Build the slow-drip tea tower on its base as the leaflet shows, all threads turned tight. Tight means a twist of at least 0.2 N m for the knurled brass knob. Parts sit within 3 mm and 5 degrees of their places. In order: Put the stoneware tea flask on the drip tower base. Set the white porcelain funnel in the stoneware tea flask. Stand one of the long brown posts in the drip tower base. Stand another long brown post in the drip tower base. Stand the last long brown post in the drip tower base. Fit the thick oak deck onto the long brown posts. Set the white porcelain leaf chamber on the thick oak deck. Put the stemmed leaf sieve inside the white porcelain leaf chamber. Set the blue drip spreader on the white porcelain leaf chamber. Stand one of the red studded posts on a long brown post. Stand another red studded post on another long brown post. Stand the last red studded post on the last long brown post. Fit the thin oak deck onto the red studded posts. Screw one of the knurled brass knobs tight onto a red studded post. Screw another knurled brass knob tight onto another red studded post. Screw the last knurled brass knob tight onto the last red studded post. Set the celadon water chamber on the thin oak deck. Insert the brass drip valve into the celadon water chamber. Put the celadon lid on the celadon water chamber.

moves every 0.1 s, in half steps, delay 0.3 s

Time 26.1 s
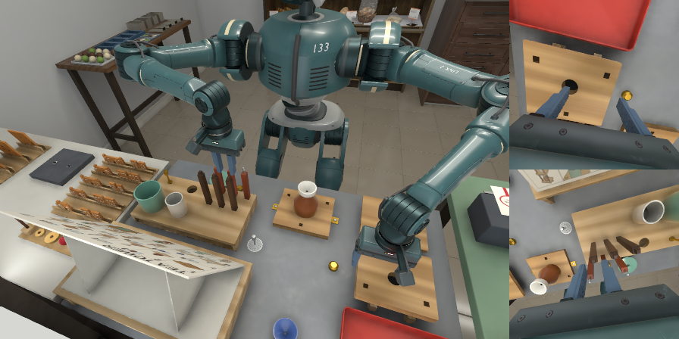C544 R473618380499600500407500536027e416559429 L561653323500600499406500535087e617569364

R501524499
R500542500501500499500
R500554500
R500556500
R500548500
R500534500
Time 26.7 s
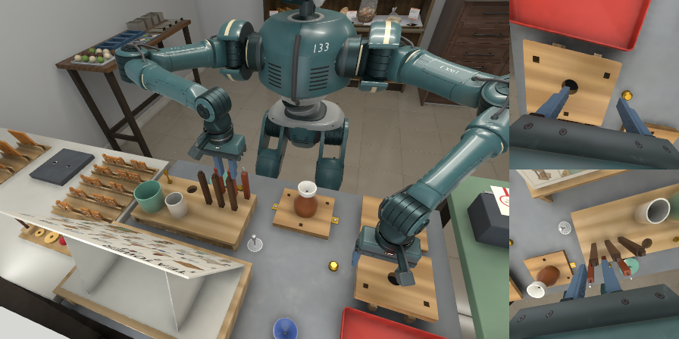C544 R473623380500600500407500536027e416561428 L561653323500600499406500535087e617569364

R500518500
R500506500
R500502500
R500500500500500500480
R500500500
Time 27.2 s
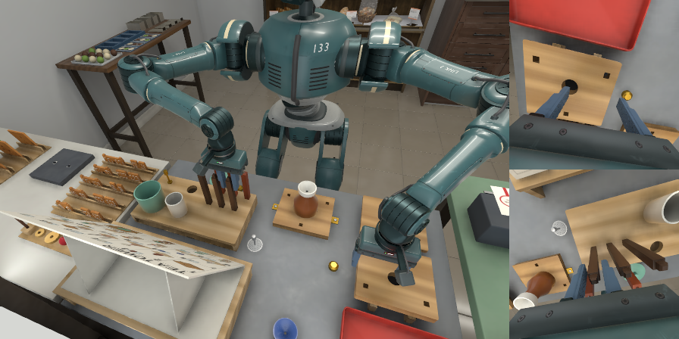C544 R473634380500600501407500536027e416567427 L561653323500600499406500535087e617569364

hold
hold
hold
hold
hold
